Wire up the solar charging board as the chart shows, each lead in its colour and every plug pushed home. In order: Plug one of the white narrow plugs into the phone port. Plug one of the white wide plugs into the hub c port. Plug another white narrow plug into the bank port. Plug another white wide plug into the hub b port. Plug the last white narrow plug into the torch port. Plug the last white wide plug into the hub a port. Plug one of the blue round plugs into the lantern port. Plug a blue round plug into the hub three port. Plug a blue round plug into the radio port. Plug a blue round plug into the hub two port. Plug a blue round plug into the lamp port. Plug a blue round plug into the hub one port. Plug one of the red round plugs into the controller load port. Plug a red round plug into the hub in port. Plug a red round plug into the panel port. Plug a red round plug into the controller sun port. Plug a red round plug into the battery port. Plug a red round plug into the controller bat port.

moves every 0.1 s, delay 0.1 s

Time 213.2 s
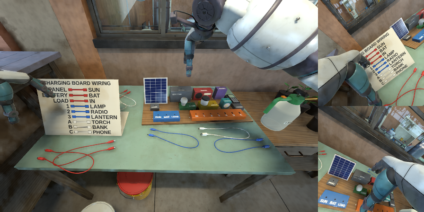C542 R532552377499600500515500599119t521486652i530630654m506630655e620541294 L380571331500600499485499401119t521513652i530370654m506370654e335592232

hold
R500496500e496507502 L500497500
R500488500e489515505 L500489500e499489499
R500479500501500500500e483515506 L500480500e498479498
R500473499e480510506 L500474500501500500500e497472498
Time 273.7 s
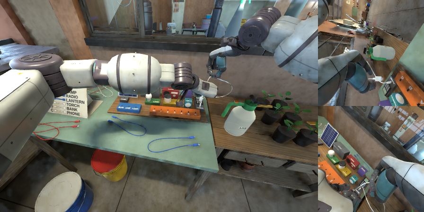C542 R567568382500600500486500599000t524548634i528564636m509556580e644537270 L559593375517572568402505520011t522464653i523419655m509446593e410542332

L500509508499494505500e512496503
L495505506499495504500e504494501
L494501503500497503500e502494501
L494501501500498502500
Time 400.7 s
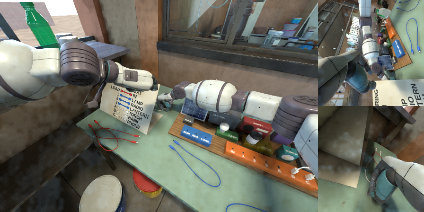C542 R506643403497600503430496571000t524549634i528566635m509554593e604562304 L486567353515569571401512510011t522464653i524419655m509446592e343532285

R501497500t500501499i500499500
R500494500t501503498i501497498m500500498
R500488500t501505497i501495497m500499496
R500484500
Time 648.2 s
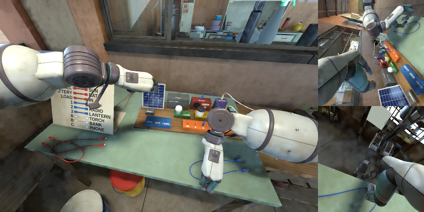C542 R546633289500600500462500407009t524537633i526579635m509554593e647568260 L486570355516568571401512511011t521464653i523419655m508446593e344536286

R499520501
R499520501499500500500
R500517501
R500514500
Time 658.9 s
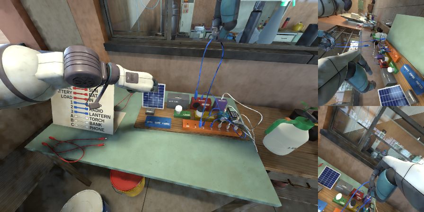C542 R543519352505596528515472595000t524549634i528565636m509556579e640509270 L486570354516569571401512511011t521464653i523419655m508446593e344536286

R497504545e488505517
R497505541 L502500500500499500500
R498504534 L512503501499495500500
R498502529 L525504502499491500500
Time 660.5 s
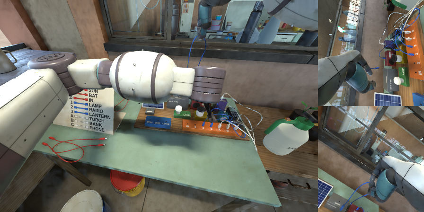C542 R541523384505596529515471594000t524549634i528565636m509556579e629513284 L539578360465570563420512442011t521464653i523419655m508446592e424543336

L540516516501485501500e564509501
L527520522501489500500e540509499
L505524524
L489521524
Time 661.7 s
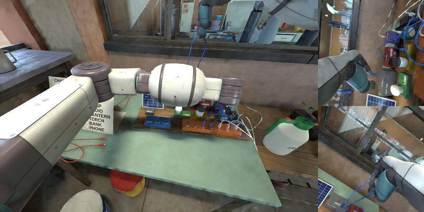C542 R541523384505596529515471594000t524549634i528565636m509556579e629513284 L549592375450569553436512424011t521464653i523419655m508446593e444550337

L499500501
R499500500
hold
L500499500
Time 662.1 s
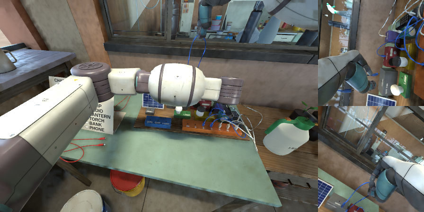C542 R541523384505596529515471594000t524549634i528565636m509556579e629513284 L549592375451569553436512424011t521464653i523419655m508446593e444550337

hold
hold
hold
hold
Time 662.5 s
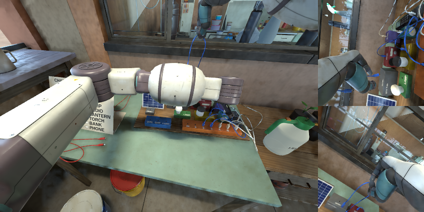C542 R541523384505596529515471594000t524549634i528565636m509556579e629513284 L549591375451569553436512424011t521464653i523419655m508446593e444550337

hold
hold
hold
hold
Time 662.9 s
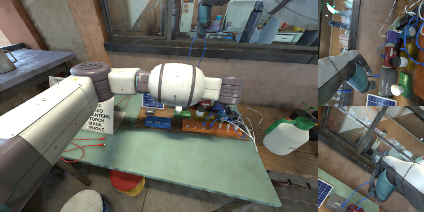C542 R541523384505596529515471594000t524549634i528565636m509556579e629513284 L549591375451569553436512424011t521464653i523419655m508446593e444550337

hold
hold
hold
hold
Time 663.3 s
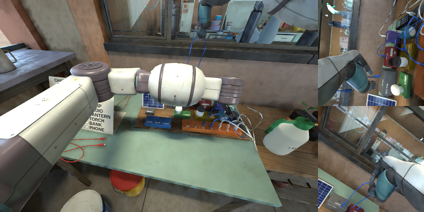C542 R541523384505596529515471594000t524549634i528565636m509556579e629513284 L549591375451569553436512424011t521464653i523419655m508446593e444550337

hold
hold
hold
hold
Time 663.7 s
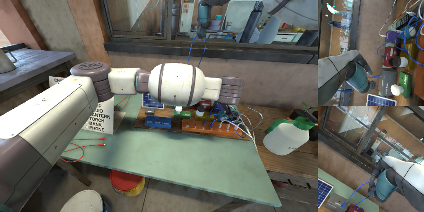C542 R541523384505596529515471594000t524549634i528565636m509556579e629513284 L549591375451569553436512424011t521464653i523419655m508446593e444550337

hold
hold
hold
hold
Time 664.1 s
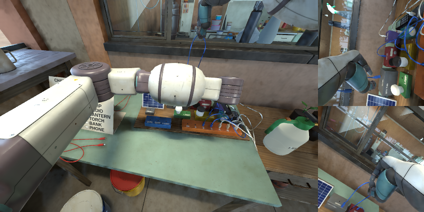C542 R541523384505596529515471594000t524549634i528565636m509556579e629513284 L549591375451569553436512424011t521464653i523419655m508446593e444550337

hold
hold
L499501505502500498500
L498502511504500496500
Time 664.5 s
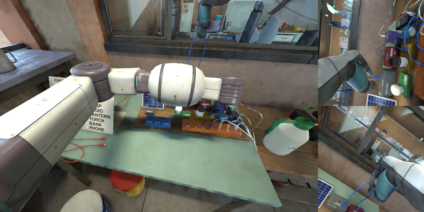C542 R541523384505596529515471594000t524549634i528565636m509556579e629513284 L549591375451569553436512424011t521464653i523419655m508446593e444550337

L496504515505500495500e490504499
L496506515505501495500e489503499
L495508512504501495500
L494510508504500496500
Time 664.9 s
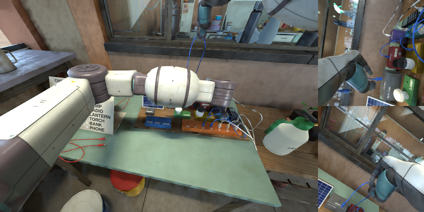C542 R541523384505596529515471594000t524549634i528565636m509556579e629513284 L548594381455568558437521426011t521464653i523419655m508446593e440552336

L495507506503500497500
L497505505503500497500
L498503503
hold
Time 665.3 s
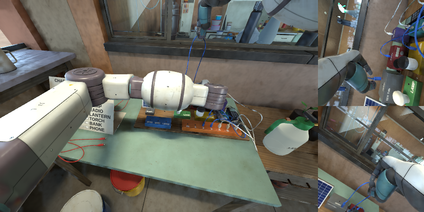C542 R541523384505596529515471594000t524549634i528565636m509556579e629513284 L546596384459568560438528427011t521464653i523419655m508446593e437555336

hold
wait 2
L499501499t500496500i500503500
L498501499t500495500i500505500
L498501499t500495500i501505500
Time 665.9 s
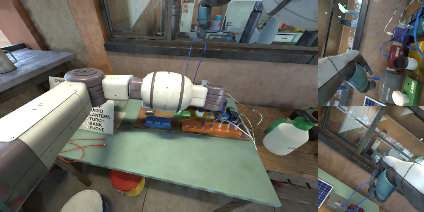C542 R541523384505596529515471594000t524549634i528565636m509556579e629513284 L546597384459568561438528427009t521463653i523421655m508446593e436555336

Lt500495500i501505500
Lt500496500i501505500
Lt500496500i500505500
Lt500495500i500505500
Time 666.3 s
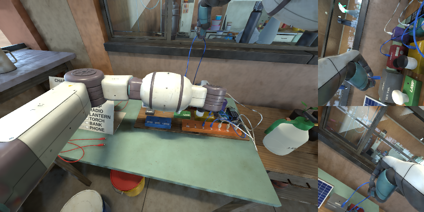C542 R541523384505596529515471594000t524549634i528565636m509556579e629513284 L545597384459568561438528427000t522457653i524427655m508445593e436555336

Li501505500
Lt500495500i501505500
Lt500498499i500502499
Lt500493498i501507498m501500498
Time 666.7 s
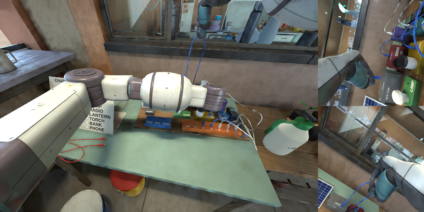C542 R541523384505596529515471594000t524549634i528565636m509556579e629513284 L545597384459568561438528427000t522454654i525431656m508445593e436555336

Lt500491497i501509497m501501496
hold
Lt501491498m500500496
Lm500500496
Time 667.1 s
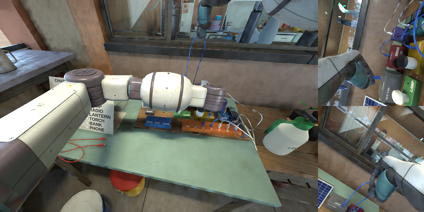C542 R541523384505596529515471594000t524549634i528565636m509556579e629513284 L545597384459568561438528427000t521453653i525432655m509446589e436555336

L501500500i502509497m500500496
Lt501491497m500500496
Lm500500496
Lm500500496
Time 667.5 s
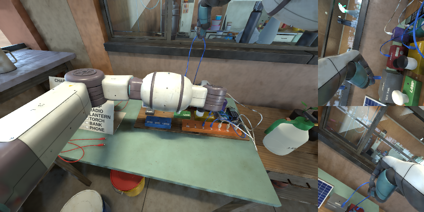C542 R541523384505596529515471594000t524549634i528565636m509556579e629513284 L546597384459568561438528427000t521452653i525432655m509446583e436555336

Li501510497m500500496
R500508500 L500506500500500501500t501490497m500499497
R500523499 L500517499500500503500
R500538499e506517497 L500528499500500505500m500498499e506509499
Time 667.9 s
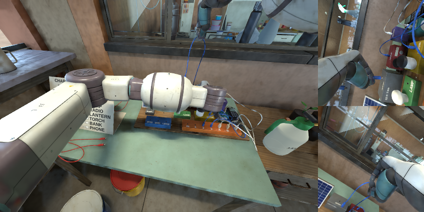C542 R541525384505596529515471594000t524549634i528565636m509556579e629514284 L546598384458568560438527427000t521453653i525432655m509445579e437556336

R501547500e508520497 L501534499500500506500e509510499
R500544500e507519497 L502534500500500506500t501489497e510511499
R500538499e506518498 L501533499500500506500e510513498
R499528499e504514499 L500528499500500505500e508511498
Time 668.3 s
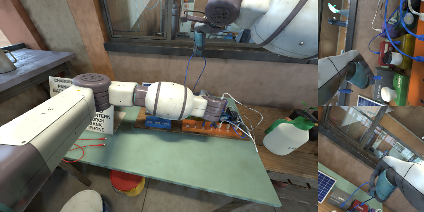C542 R541542384505596529515471594000t524549634i528565636m509556579e631521283 L545611383453564560436522426000t521453653i525432655m509444578e440560335

R499523499e503512499 L500522499500501504500e506509498
R499518500e502509499 L501518499500501503500e505507499
R500514500 L501514500500500502500e504505499
R501509500 L500509500
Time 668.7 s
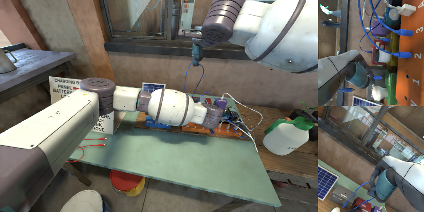C542 R541551384505596529515471594000t524549634i528565636m509556579e633526283 L546620383449561561434519427000t521452654i525432655m509444578e443564335

L499504500
hold
L500500500
hold
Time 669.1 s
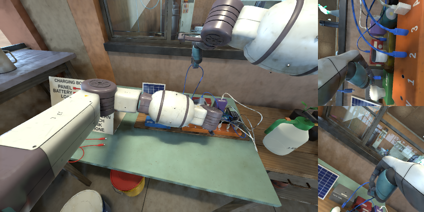C542 R541553384505596529515471594000t524549634i528565636m509556579e633527283 L545622383449561561434518427000t521452654i525432655m509444578e443565334

R500500500
hold
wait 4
R501500500
hold
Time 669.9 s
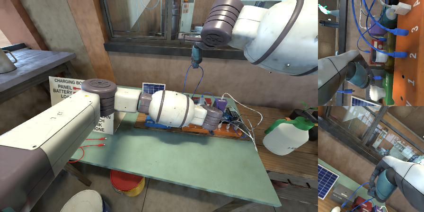C542 R541553384505596529515471594000t524549634i528565636m509556579e633527283 L546622383449561561434518427000t521452654i525432655m509444578e443565334

hold
hold
L500502499
L501504497500500499500
L501504498
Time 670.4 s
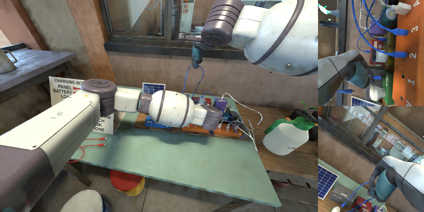C542 R541553384505596529515471594000t524549634i528565636m509556579e633527283 L546622383449561561434518427000t521452654i525432655m509444578e443565334

L500502500500500499500
L499502502
L499503503
L499503503
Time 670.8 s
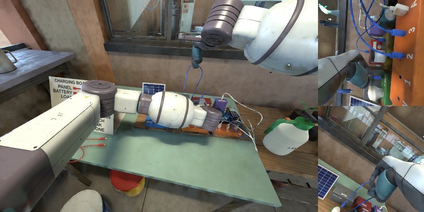C542 R541553384505596529515471594000t524549634i528565636m509556579e633527283 L546624383450562561435519427000t521452654i525432655m509444578e443566334

L500502503
L500503501
L500503499
L500504497501500499500
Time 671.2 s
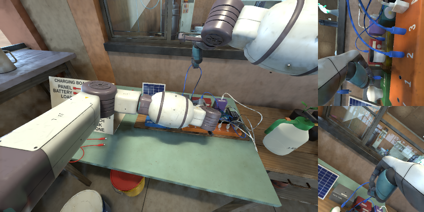C542 R541553384505596529515471594000t524549634i528565636m509556579e633527283 L546625384450562561435519427000t520452653i525432655m509444578e443567334

L500505497502500498500
L500505498
hold
hold
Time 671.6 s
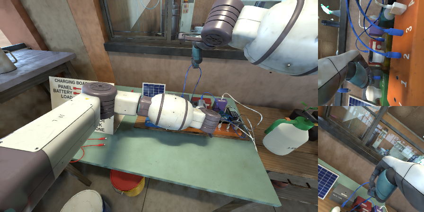C542 R541553384505596529515471594000t524549634i528565636m509556579e633527283 L546625383451561562435522427000t520452653i524432656m509444578e443568334

L499505499501500499500t503487496i502514495
L499507498502500498500i503515495
L498508498502500498500t503487496
L499509499
